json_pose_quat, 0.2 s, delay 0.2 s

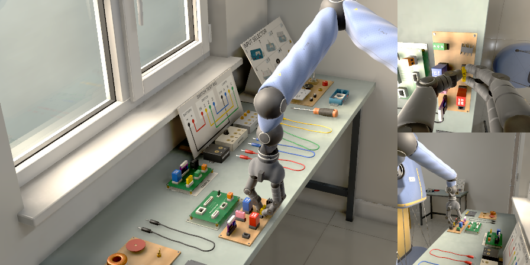R 617 -172 41, 9 -1 -100, -100 3 -9, 2, tips 0 -13 176, 15 12 178, -15 13 177. Camera 14 1255 1110, 44 -77 -46, -88 -47 -6
{"arm": {"position": [0.617, -0.172, 0.041], "rotation": [0.027, -0.695, 0.717, -0.033], "gripper": 0.002, "thumb": [0.000, -0.013, 0.176], "index": [0.015, 0.012, 0.178], "middle": [-0.015, 0.013, 0.177]}}

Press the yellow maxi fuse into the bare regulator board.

{"arm": {"position": [0.625, -0.167, 0.079], "gripper": 0.000, "thumb": [0.000, 0.014, 0.161], "index": [0.015, -0.012, 0.166], "middle": [-0.015, -0.009, 0.167]}}
